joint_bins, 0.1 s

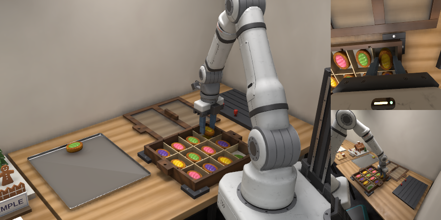R joints 91 33 116 0 31 -23, 54 -474 51, 0 0 -100, -93 -38 0, 39. Torso joints 540. Base. Camera 611 861 869, -25 -85 -46, -96 28 1

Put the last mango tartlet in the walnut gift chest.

128 130 128 128 125 128 87 128 128 128 128
